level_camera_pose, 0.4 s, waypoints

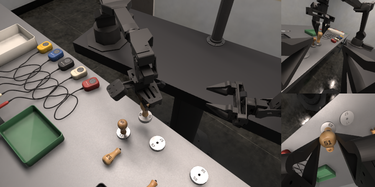R 11 612 469, 1 100 -1, 46 -1 -89, 33. L 217 576 470, -98 0 21, 21 0 98, 66. Camera 756, 0 76 65, 100 1 0
R503653367501600499546499411033 L554644367402500521521500598066

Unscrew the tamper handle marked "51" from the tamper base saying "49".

R504658365501600500470500405023 L554644367402500520520500598066
